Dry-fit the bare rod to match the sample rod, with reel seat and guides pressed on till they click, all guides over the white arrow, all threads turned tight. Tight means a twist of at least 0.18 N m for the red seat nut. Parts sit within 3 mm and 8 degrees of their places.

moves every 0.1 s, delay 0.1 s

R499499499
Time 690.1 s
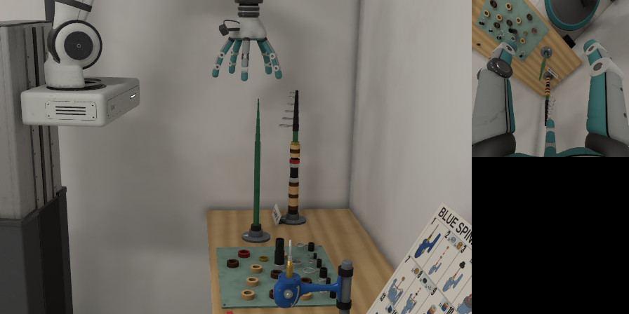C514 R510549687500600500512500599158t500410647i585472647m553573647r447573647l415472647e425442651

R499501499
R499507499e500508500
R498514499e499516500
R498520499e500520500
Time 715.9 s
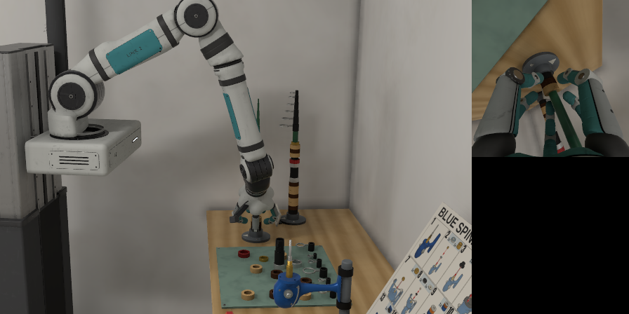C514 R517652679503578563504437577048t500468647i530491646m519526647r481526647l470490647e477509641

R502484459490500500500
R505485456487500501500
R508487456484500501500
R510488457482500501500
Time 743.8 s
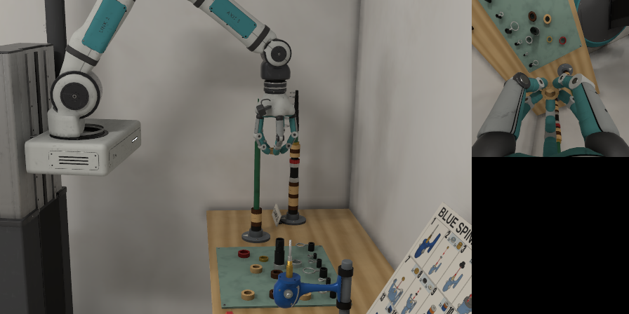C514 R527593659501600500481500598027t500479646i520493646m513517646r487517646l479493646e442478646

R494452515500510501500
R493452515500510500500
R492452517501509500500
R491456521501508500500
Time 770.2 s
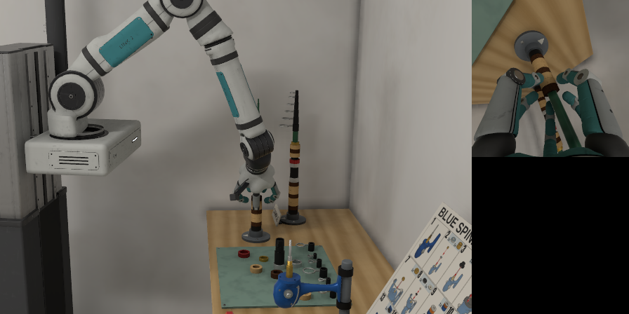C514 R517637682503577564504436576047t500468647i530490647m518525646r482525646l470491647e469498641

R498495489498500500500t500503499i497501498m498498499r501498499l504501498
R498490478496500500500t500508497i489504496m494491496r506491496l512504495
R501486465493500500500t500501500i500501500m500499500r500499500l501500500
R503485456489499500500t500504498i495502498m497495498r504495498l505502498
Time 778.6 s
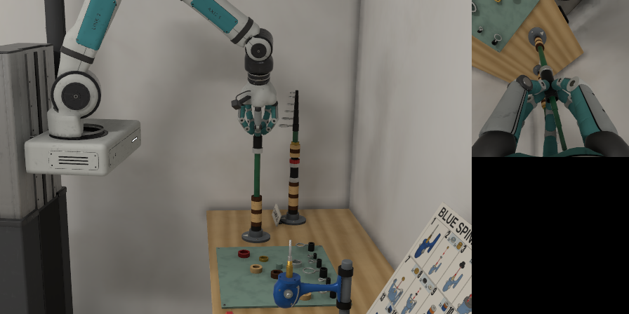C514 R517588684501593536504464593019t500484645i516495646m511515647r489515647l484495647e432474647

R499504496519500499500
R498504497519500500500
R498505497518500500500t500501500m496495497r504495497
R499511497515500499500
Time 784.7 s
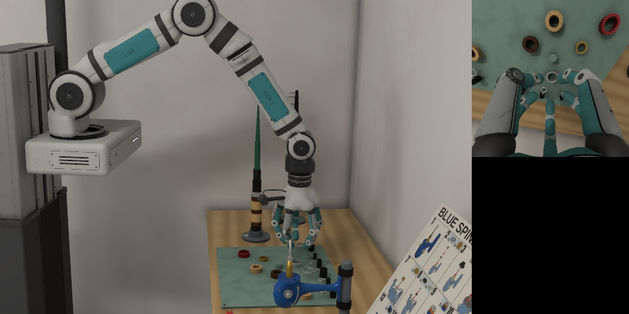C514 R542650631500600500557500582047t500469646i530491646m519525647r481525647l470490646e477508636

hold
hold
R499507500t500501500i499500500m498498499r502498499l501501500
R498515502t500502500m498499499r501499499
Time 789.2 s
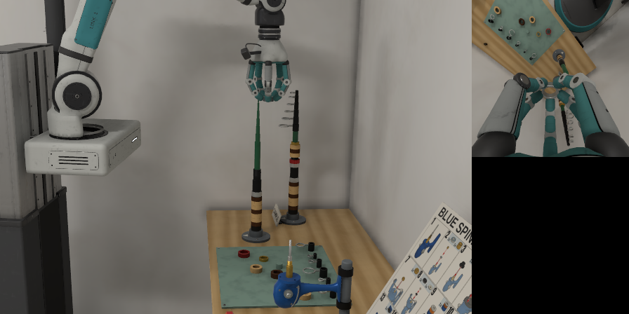C514 R523561674500600499507501600025t500479646i520493645m512516646r488517646l480493646e428472648

R488497524
R493500512
hold
hold
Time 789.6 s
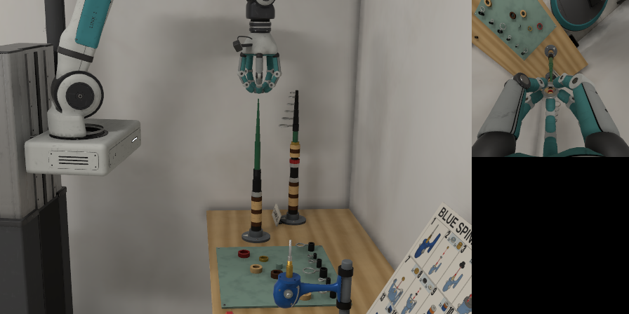C514 R518559685500600500505500600025t500479646i521493646m513516646r488517646l480493646e425472649

R498510499
R498522499501500500500t500503498i498500499m497497498r502498499l502500499
R498530498505500500500r501498499
R498533497509500500500t500502499m498498498
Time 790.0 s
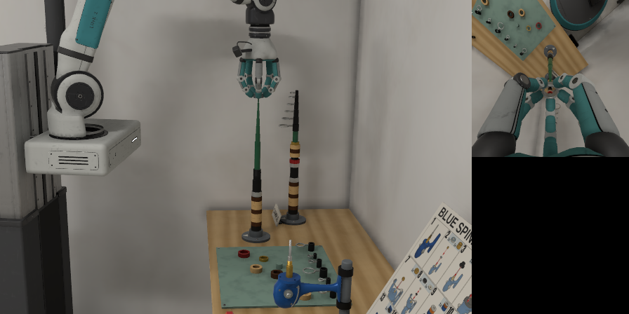C514 R518564685500600500505500600026t500479646i521493646m513516646r488517646l480493646e426472650

R498532496513500499500i499500499l502500499
R498529496517500499500r501499499
R498527495519500499500m499498499l501501500
R499524495519500499500r501499500
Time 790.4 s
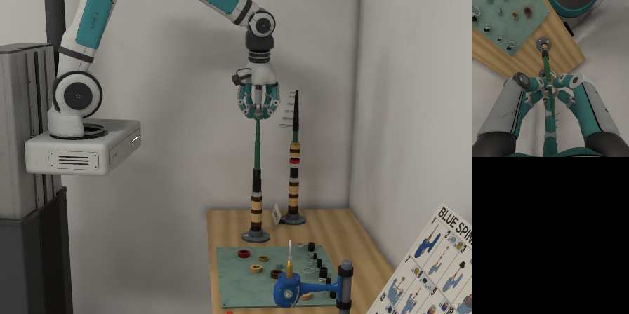C514 R517578684500598520505480598026t500478646i521493646m512516646r488517646l480492646e428472648

R499516495518500499500
R499507495518500499500
R498502496519500499500l502500499
R498502496519500499500r501498499
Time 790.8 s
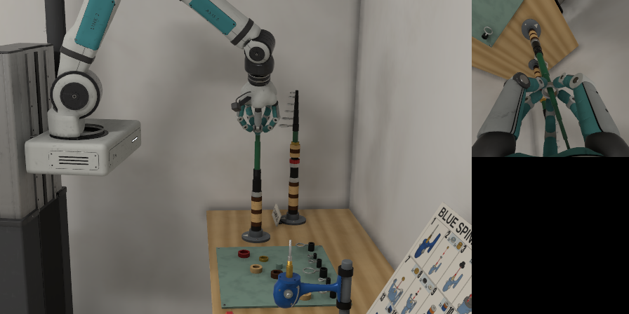C514 R518586683501589546504454589026t500478646i521493646m512516646r488517646l479493646e432474644

R499503496518500499500
R499503496518500499500
R499503496519500499500
R499504495518500499500
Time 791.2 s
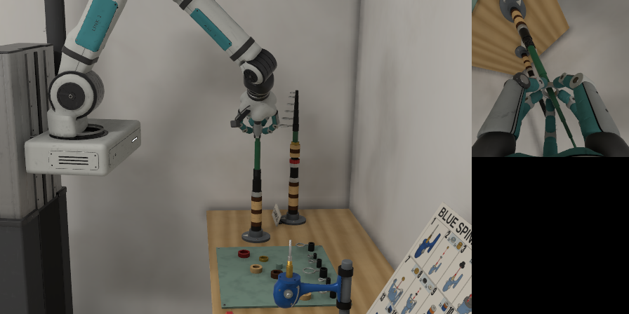C514 R517587683503572569504431572027t500479646i521493646m513517646r488518646l480493646e438476641

R498512496512500499500
R498520498507500500500i499501500l501501499
R498526499t500500501i499501500
R498526500500500500500
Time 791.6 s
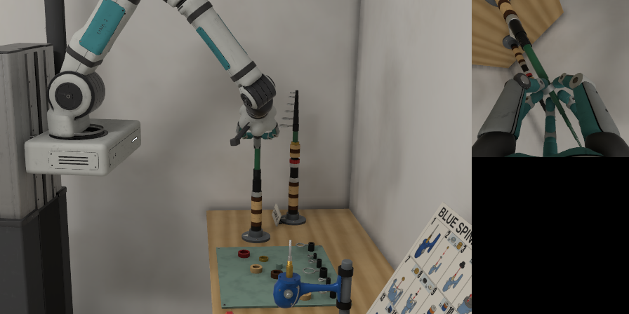C514 R517592682503558582503418558024t500480645i520493646m512516646r487517646l481493645e447480637

R498526500495500500500
R498525500490500500500t500500499
R498525500485500500500m497498499
R498523500483500501500
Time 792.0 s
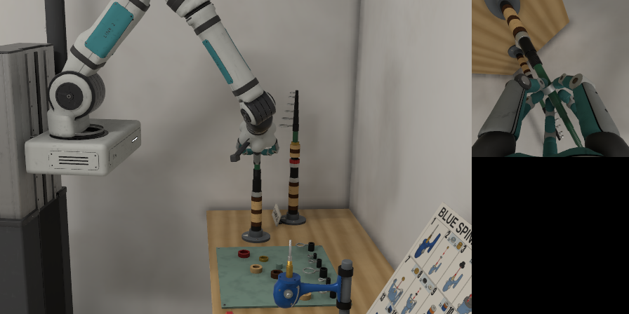C514 R517604682503563578503422563026t500480646i520494646m514516646r486518647l481494645e453484638

R499518500488500500500
R499514499493500500500
R499513498
R499513499
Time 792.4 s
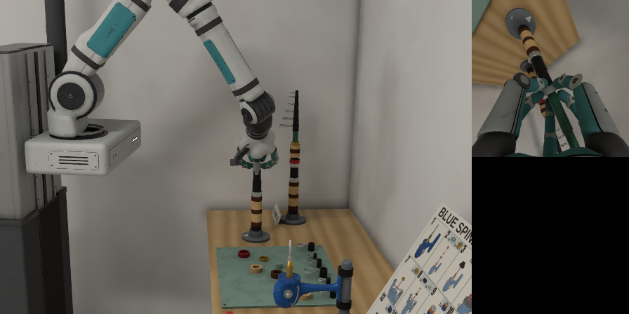C514 R517613682502576565504435576026t500480645i520494646m513516646r486518646l481494645e454485641

R499514499
R499514499
R499511499t500497501i502499500m500501500r501500499l497499501
R498509499t500492502i507498501m502504500r498504500l492498502
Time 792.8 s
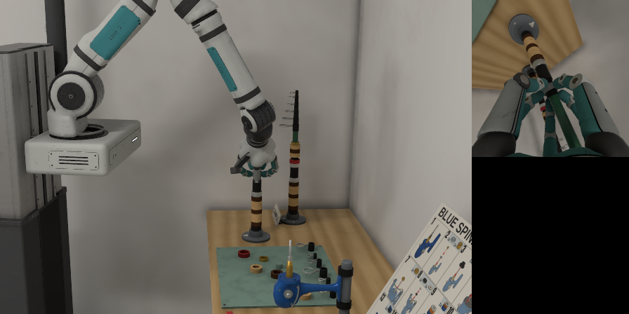C514 R517619682502576565504435576028t500480645i520494646m514518647r486519647l481494645e458487641

R499504499t500489501i510497501m504507500r496506500l489497502
Ri509497501m505507500r496507500
Rm503505500
Rr499502500
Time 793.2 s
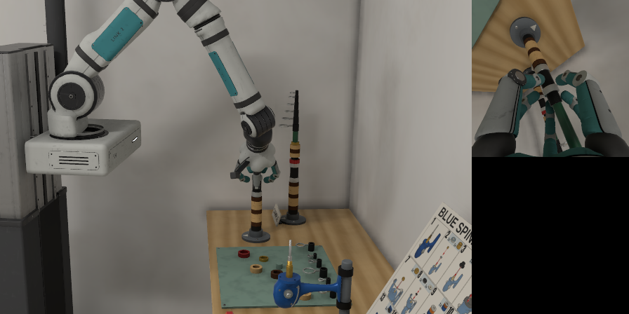C514 R517622682502576565504435576044t500470647i528491647m517524647r482524647l472491647e459489641

hold
hold
R498495490498500500500
R498491479496500500500i499500500
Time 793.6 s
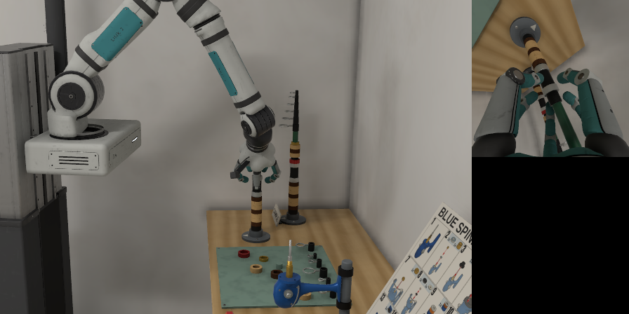C514 R517622682502577564504436577048t500468646i531490647m519526647r481526647l470490647e459489641

R496491470493499500500
R495495465490498500500
R494505469487496500500
R493514476485493500500m500499500
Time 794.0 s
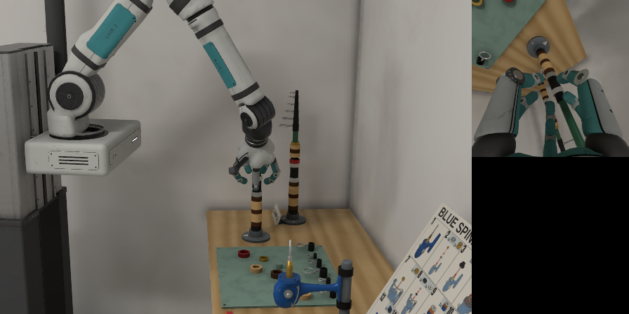C514 R516619668501584554502446584048t500468646i530490647m519526647r481526647l470490647e455485638

R493519481484492500500
R492521482483493499500
R492521481483493498500
R492520481484493498500
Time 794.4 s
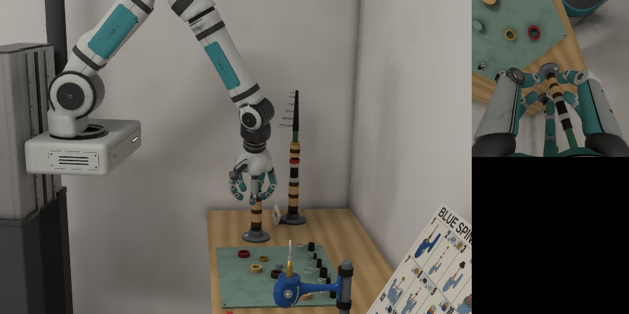C514 R513629659497595532492468594047t500468646i530490647m519525647r481526647l470490647e455486640

R491521482484493498500
R491522482484493497500
R492526485486494497500
R493529487488495497500
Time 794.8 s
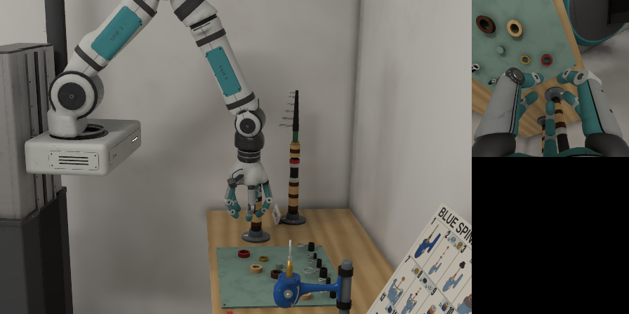C514 R509639651498600509481491598047t500468646i530490647m519525647r481526647l470490647e458488643

R495528492493497498500
R497523497497499499500
R498513499499500500500
R499503499
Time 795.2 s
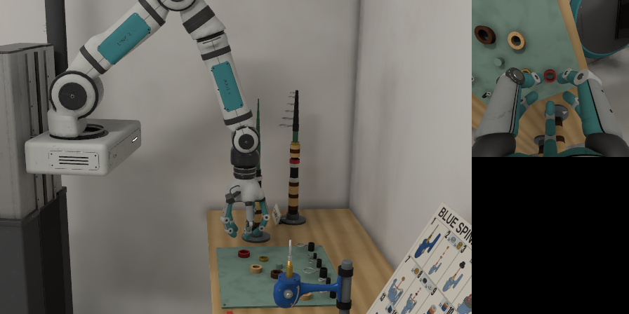C514 R508650648500600500477500597047t500468646i530490647m519525647r481526647l470490647e465494645

hold
hold
R499507499
R499515499
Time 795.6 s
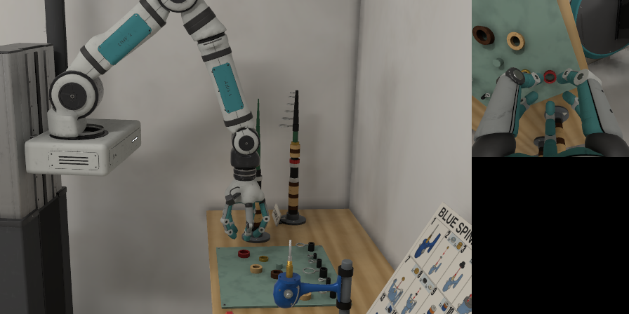C514 R508651648500600500477500597047t500468646i530490647m519525647r481526647l470490647e466495645

R500521499
R499523499t500501500i498501500m499499500r501498500l503501500
R499521499t500505500i495502500m497496500r503495500l506502500
R499516499t500508500i492503500m495493500r505493500l509503500
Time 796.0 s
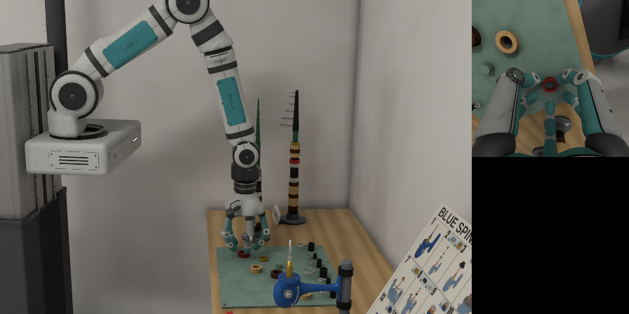C514 R508661648499600500477500597046t500469646i529491647m518525647r481525647l471491647e472502645

R498509499t500510500i495502500m493491500r507491500l506502500
Rt500505500i494502499m496495499r504495499l506502499
R499499500t500505500i495502499m497496499r503496499l505501499
R500497500t500502499i495501498m497497498r503497498l505502498
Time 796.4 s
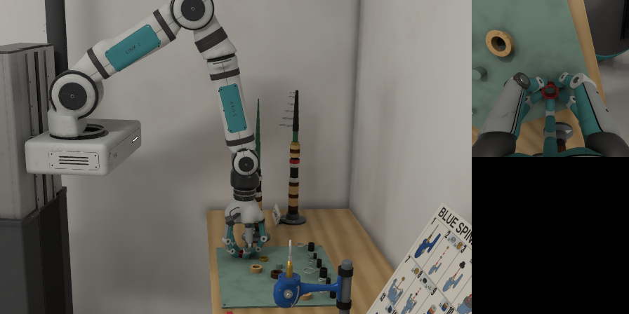C514 R508664648500600500477500597029t500477647i522493647m513518647r487518647l478493647e475505645

R500489499t500504498i494502497m496495497r504495497l507502497
R499479499
R498466500t500503498i496501498r503496497l505502497
R499457501t500502499i497501499m497496498r502496498
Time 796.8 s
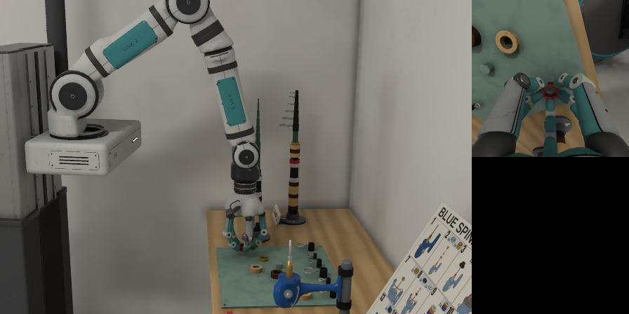C514 R508658648500600500477500597027t500478647i521493646m513517647r487518647l479493647e472502645

R500452502500501500500
R501450504500502500500t500503498i496501498
R501450507500503500500i495502498r503496498l506502498
R502450509500503501500i495502497m496495497
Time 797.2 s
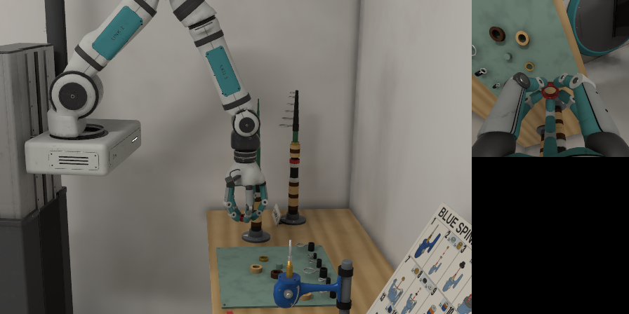C514 R509636649501600500479500598027t500478646i521493646m513517647r487518646l479493646e458488645

R502451510500504501500
R502451511500504500500l506502497
R503451512500504500500
R503451513501505501500
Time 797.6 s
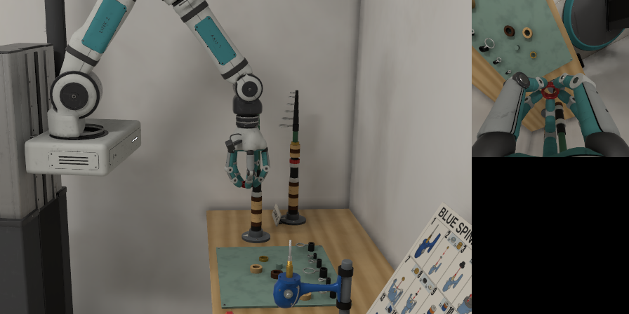C514 R510615654501600500485501599027t500478646i521493646m513517646r487518646l479493647e442478646

R503452513501505501500
R503452512500505500500
R502451512500505500500
R502451513500505500500
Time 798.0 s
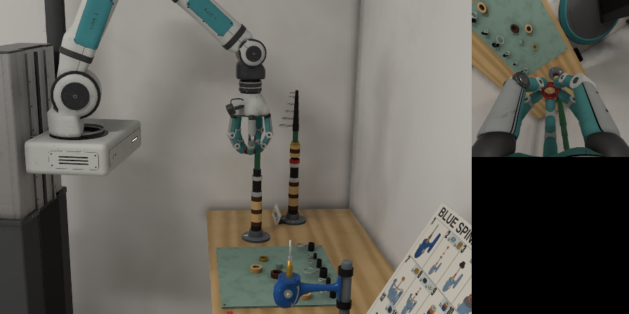C514 R512593660500600500493500600027t500478646i521493646m513517646r487518646l479493647e430473646

R503451512500505501500
R503452513500504501500
R503453516501504500500
R504456520501504500500
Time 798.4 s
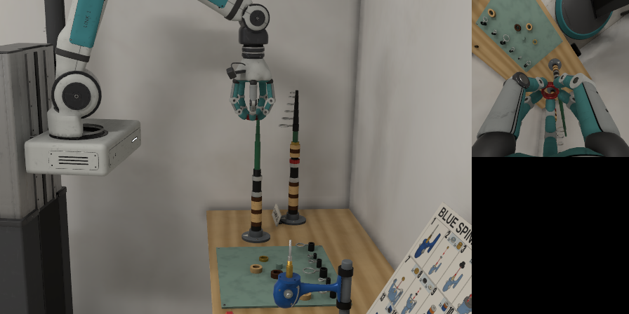C514 R513572667500600500500500600027t500478646i521493646m513517646r487518646l479493647e422471645

R507466527500504501500
R509479534
R508491532500501500500
R505497523
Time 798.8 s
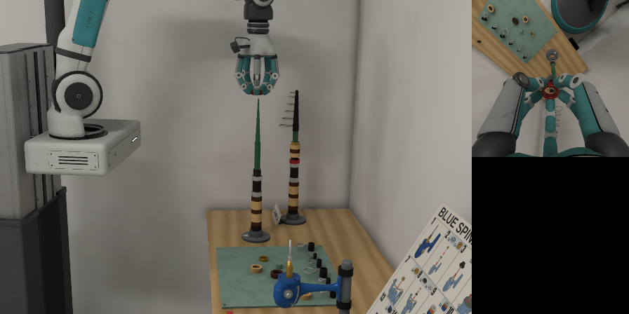C514 R517559680500600499504501600027t500478646i521493646m513517646r487518646l479493647e423471648

R502499511i496501499m497496498r502496498l505503498
Rt500502499i497501499m498497498r501496498
hold
hold
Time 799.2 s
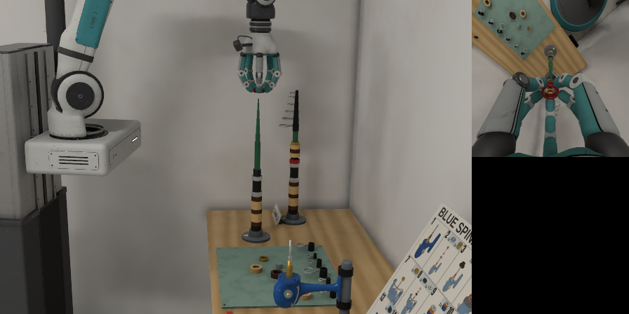C514 R518559685500600500505500600028t500478646i521493646m513517646r487518646l479493647e425472650

R498511499r502497499
R498523499501500500500
R498530498505500500500
R498532497509500499500i497501499m498497499r501497499l504502498
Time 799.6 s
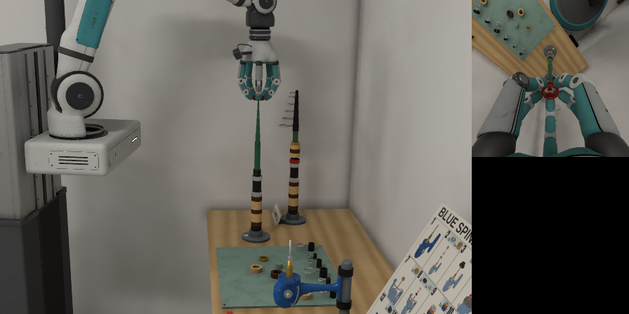C514 R518566685500600501505499600028t500478646i521493646m513517646r487518647l479494647e426472650

R498531496513500499500
R498529496517500499500i498501499
R499528496519500499500t500501500
R499525495519500499500
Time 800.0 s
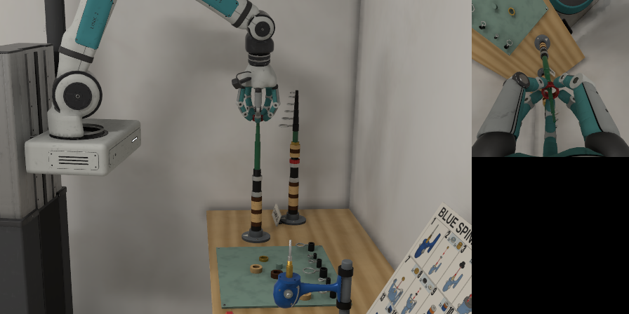C514 R517580684501597523505477597028t500478646i521493646m513518647r487518647l479494647e428472648

R499516495518500499500m498498499
R498507495518500499500l503501498
R498503495519500499500r501498499
R498503496519500499500
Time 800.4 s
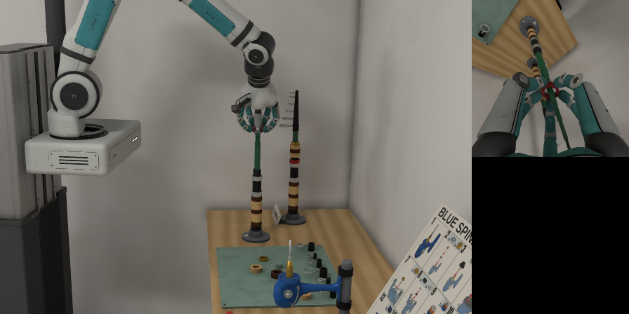C514 R517586684502587549504451587028t500478646i522493646m513518647r487518647l479493646e432473645

R499502496518500499500
R499502496518500499500
R499503496519500499500
R499504496518500499500i498500499
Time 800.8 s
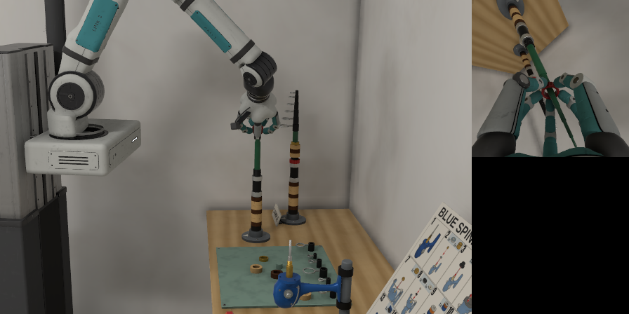C514 R517587683503570571503429570029t500478646i522494646m513518647r487518647l479493646e438476641

R499512497513500499500l503501499
R498520498507500500500m498496498l502501500
R497526498r503496498l502500500
R498526498500500500500
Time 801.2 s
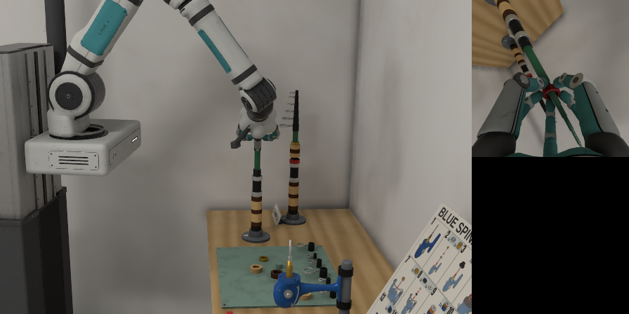C514 R518593683503557582503418557031t500479646i521493646m514520648r486520647l480494646e447480637

R498527498495500500500r503494497l502501499
R498527498490500500500t500499500i499501500
R498527499485500501500m496492496
R498525499484500501500i498501499
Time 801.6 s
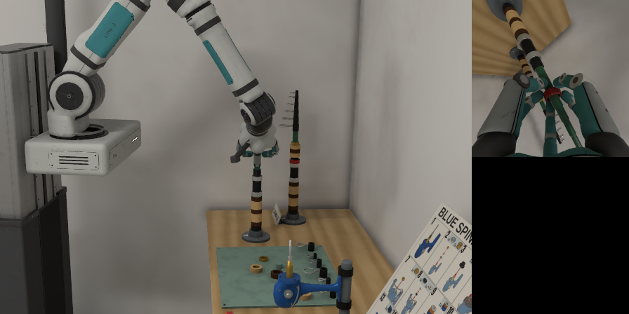C514 R518606683503565576503424565034t500479646i521493646m516522649r485521648l481493646e453484638

R498519498488500500500i498501499m496493497
R498513498493500500500t500501500r504495498
R499511498
R499511498
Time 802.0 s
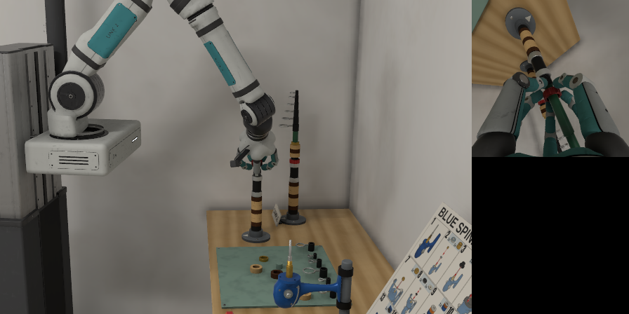C514 R517614683503575566504434575033t500479646i520493646m515521648r485521648l480493646e454485641

R499510498
R498509498
R498505498
Rt500499500l502501499
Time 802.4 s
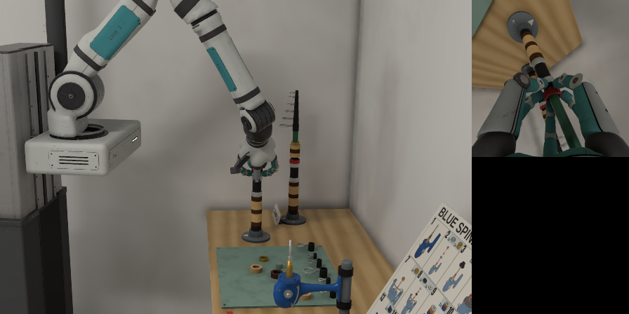C514 R517618683503575566503434575033t500479645i520494646m516521648r485522648l480494646e457487641

Ri499500500m495494497l502500499
hold
Rl502500500
Rl501500500
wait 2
R498501499t500502499i498500499m494493496r505492496l503501498
R498500499500501500500t500505498i493502497m491489494r508488494l508502496
Rt500509496i488503494m488484491r512483490l513504493
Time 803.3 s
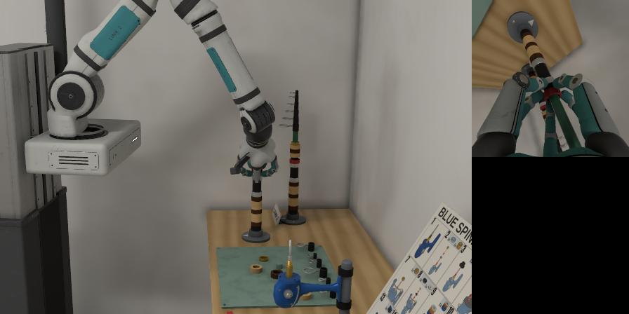C514 R517618683503575566503434575033t500479645i520494646m515521648r485522648l481494646e457487641

R498499499499502500500i488504494m488484491
R498499499499506500500t500507497i489504494m487485491
R497499499500512500500
R496499500500519500500
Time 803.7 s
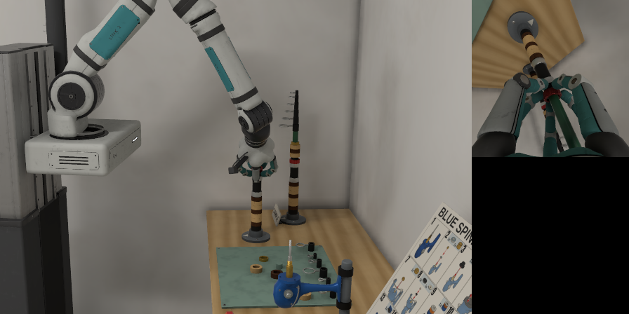C514 R517618683506575565507434575030t500481645i518493645m515520647r485521648l482493645e456486641

R495499500500525500500i490505494m486487491r511483490
R495499501500527500500i491507495m484488491r510483490l513502494
R495499501501527500500i492508495m483489491l514501493
R495499501501526500500i494509496m482489491r509482490l515500493
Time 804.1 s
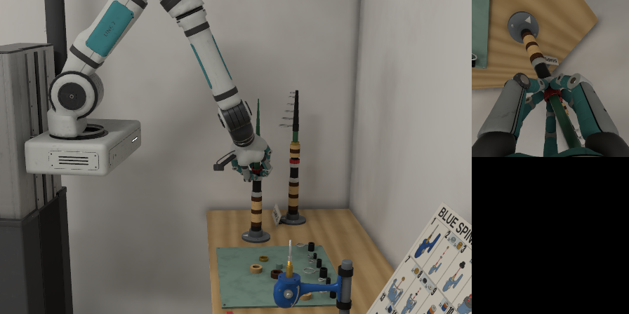C514 R517618683528576559532435569030t500481645i516491644m517518647r486521648l481496646e450482643

R496499501500524500500i495510496m482490491l516499492
R496499501500521500500i496511497m482490491l516499492
R496499501501519500500i493509495r512484490l513502493
R497499501501512500500t500503499i496504498m492493496r507492496l506502497
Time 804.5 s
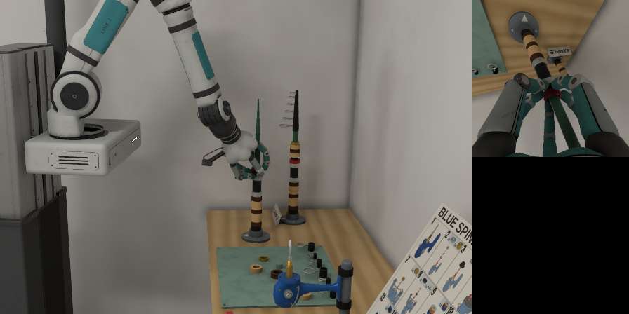C514 R516618683547576545554435553030t500482644i518493645m514521648r483519647l483492645e444479648

R498499500501502500500t500499500i500499500m500499500r501500500l500501500
R499499499501492500500m501500500r500500499l500499500
R501499498501485500500t500498500i501499500l500499499
R502499498501481500500i502500500m500500499r500499499l500499499
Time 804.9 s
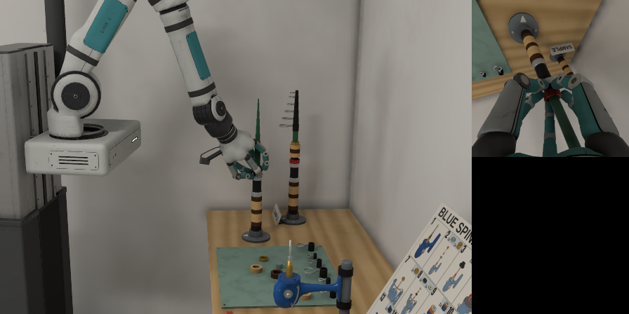C514 R516618683549576544556435551033t500481644i518492645m516522649r482521649l480493646e443478648

R502499498501478500500t500498500i502500500m500500499r500500499l499500500
R502499498500475500500t500495500i506499500m503504499r498504499l495499500
R502499497500473500500t500488501i510498501m505507499r497507499l489498501
R502500497500472500500t500493502i504499501m500501499r501502500l496499501
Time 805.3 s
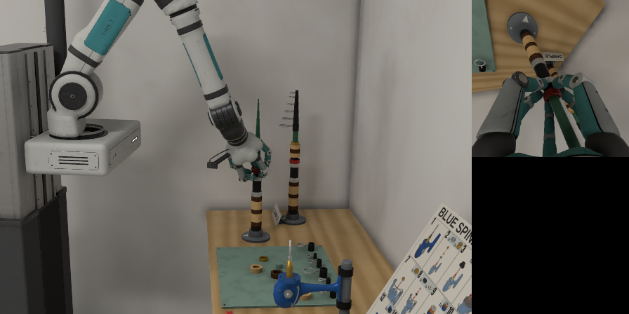C514 R517618683532575557537434566037t500478644i520492645m517523648r482522647l479492646e448481644

R503499498500467500500t500498501i502500501r502499500l498500500
R504499499500462500500t500498501i502500501m499498499r501500500l499500500
R505500499500459500500t500501501i499501501m498497500r502498500l502501501
R505500500501456500500t500505501i495502501m496495500r504496500l505502501
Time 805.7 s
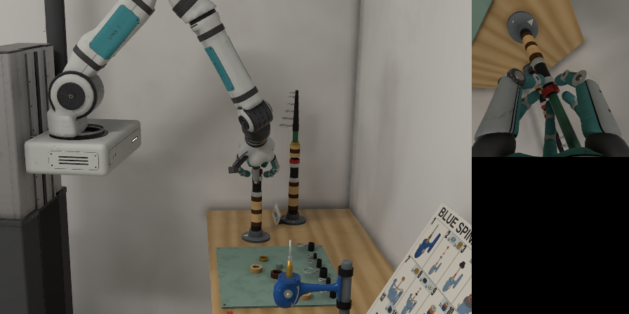C514 R518618683500576565500435576043t500471646i526491646m518524647r482524647l474491646e458488641

R504499501500458500500t500509500i492503500m494492500r506493500l509503500
R503499501500464500500t500508500i495502500r507491500l506502500
R501499501500474500500t500506500i495502500r503495500l506502500
R500499500500485500500t500501499i497501499r501498499l502501499
